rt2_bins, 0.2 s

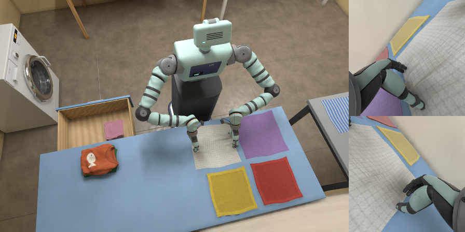R 480 -138 830, 0 0 -100, 100 0 0, 30, tips 13 18 105, 18 61 105, 3 61 105. L 489 118 812, 1 0 -100, -100 0 -1, 81, tips 12 10 103, 18 -89 104, 3 -90 105. Base. Camera 846 -362 2147, -42 10 -90, 22 98 0

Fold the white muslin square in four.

0 128 128 128 128 128 128 160 128 128 128 128 128 128 128 128 128 128 128 135 128 128 128 0 128 127 128 128 129 128 128 130 128 128 128 128
